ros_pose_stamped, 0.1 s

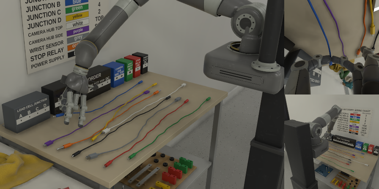R 649 366 69, 9 41 -91, -91 40 9, 0, tips 0 -14 158, 30 96 176, 0 9 161, -30 97 175. Base. Camera -388 1323 761, 52 -76 -40, -82 -58 3
pose: {position: {x: 0.6486, y: 0.3658, z: 0.0693}, orientation: {x: -0.526, y: 0.823, z: 0.151, w: 0.153}}
gripper: {position: 0.0000}
thumb: {thumb_x: 0.0000, thumb_y: -0.0143, thumb_z: 0.1584}
index: {index_x: 0.0303, index_y: 0.0965, index_z: 0.1756}
middle: {middle_x: 0.0000, middle_y: 0.0086, middle_z: 0.1608}
ring: {ring_x: -0.0303, ring_y: 0.0966, ring_z: 0.1753}
base: {forward: 0.0000, left: 0.0000, turn_left: 0.000}

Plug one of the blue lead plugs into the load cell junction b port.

pose: {position: {x: 0.6487, y: 0.3798, z: 0.0741}, orientation: {x: -0.428, y: 0.879, z: 0.138, w: 0.162}}
thumb: {thumb_x: 0.0000, thumb_y: -0.0043, thumb_z: 0.1524}
index: {index_x: 0.0303, index_y: 0.0955, index_z: 0.1761}
middle: {middle_x: 0.0000, middle_y: -0.0064, middle_z: 0.1508}
ring: {ring_x: -0.0303, ring_y: 0.0949, ring_z: 0.1755}
base: {forward: 0.0001, left: 0.0000, turn_left: 0.000}
